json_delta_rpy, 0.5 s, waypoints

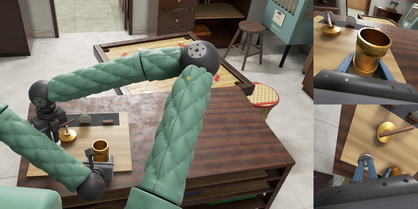R 617 -106 109, 0 0 -100, 43 -90 0, 13. L 551 -263 26, 85 -31 -42, -34 -94 0, 67. Camera -200 -153 904, 72 -30 -63, -34 -94 7

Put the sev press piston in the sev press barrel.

{"right": {"position": {"x": -23.0, "y": -57.3, "z": 50.5}, "rotation": {"roll": -0.2, "pitch": -0.2, "yaw": 45.1}, "grip": 0.00}, "left": {"position": {"x": -0.1, "y": -0.1, "z": 0.3}, "rotation": {"roll": 0.0, "pitch": 0.1, "yaw": 0.0}, "grip": 0.52}}
